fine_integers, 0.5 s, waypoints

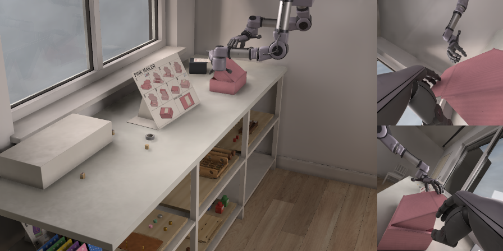R 356 -163 939, 13 50 -86, 46 74 50, 27, tips 15 26 124, 22 68 126, 5 68 125, -13 69 122, -33 69 109. L 438 78 937, 51 -56 -65, 1 76 -65, 96, tips 15 12 123, 26 -106 124, 5 -107 125, -16 -106 122, -40 -102 103. Base. Camera -259 2799 1793, 27 -87 -41, -95 -30 1
35610,-16331,93901,-7680,-29281,-8393,2701,1479,2590,12437,2233,6784,12563,500,6797,12537,-1269,6857,12188,-3272,6922,10905,43800,7787,93697,-2437,24554,-9191,9600,1533,1236,12271,2594,-10555,12403,500,-10664,12527,-1608,-10598,12198,-3968,-10181,10331,0,0,0

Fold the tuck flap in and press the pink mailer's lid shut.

30115,-13014,95777,-6276,-29782,-10571,3680,1474,2006,12435,2252,7388,12566,500,7399,12540,-1288,7361,12192,-3410,7401,10906,45414,7979,91527,-1674,25992,-8325,9600,1545,1232,12274,2604,-10559,12400,500,-10323,12595,-1611,-10531,12192,-3978,-10115,10355,-10,17,-4
